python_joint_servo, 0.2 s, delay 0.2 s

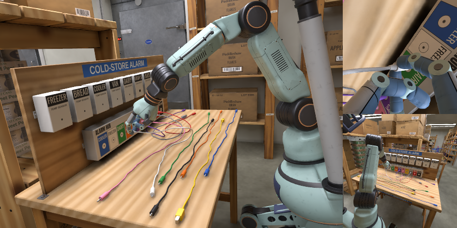R joints -28 9 103 -48 29 62, 559 202 97, 61 0 -79, 79 2 61, 17, tips 0 28 103, 10 -2 142, -11 -1 142. Torso joints 81. Base. Camera 103 909 371, 37 -89 -26, -93 -36 -8
arm.servo_j([-0.485, 0.163, 1.802, -0.846, 0.502, 1.084])
arm.gripper.move(0.017)
arm.move_thumb(0.000, 0.028, 0.103)
arm.move_index(0.010, -0.002, 0.142)
arm.move_middle(-0.011, -0.001, 0.142)
torso.move(0.081)
base.move(0.000, 0.000, 0.000)

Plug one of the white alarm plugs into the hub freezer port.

arm.servo_j([-0.485, 0.180, 1.787, -0.874, 0.507, 1.141])
arm.gripper.move(0.023)
arm.move_thumb(0.000, 0.029, 0.102)
arm.move_index(-0.015, -0.003, 0.125)
arm.move_middle(0.014, -0.003, 0.126)
